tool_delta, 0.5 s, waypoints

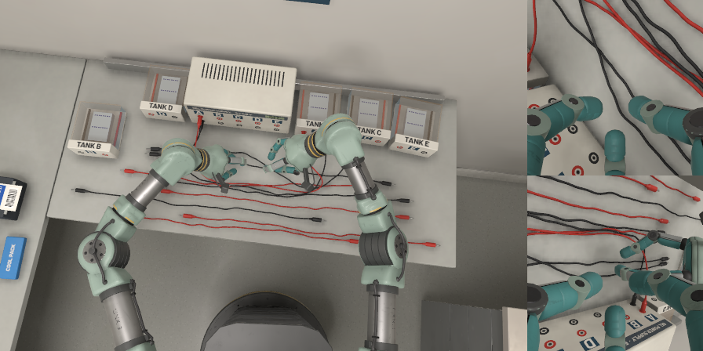R 25 1037 298, -62 78 -6, -73 -54 42, 25, tips 0 -20 147, 19 11 147, -18 10 146. L -84 1137 328, 53 83 17, -36 40 -84, 25, tips 0 21 147, 17 -10 147, -18 -10 147. Base. Camera 1242, 0 97 25, 100 0 0

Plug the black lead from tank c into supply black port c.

R500500500500500500499t500500500i500500500m500500500 L500500500501500500501t500501500i500500500m499499500 B548645475
